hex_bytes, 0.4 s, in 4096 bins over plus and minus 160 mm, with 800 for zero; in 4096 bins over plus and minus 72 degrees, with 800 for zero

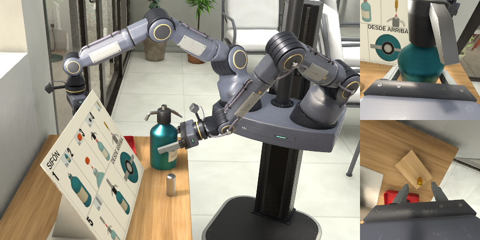R -343 679 1377, 0 100 1, -43 -1 90, 60. L -41 691 1271, -93 36 -3, -3 0 100, 89. Base. Camera 773, 1 43 90, 100 -3 0

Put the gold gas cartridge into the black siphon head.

8038029A4800800800A2D8008008008008008004A7800800800
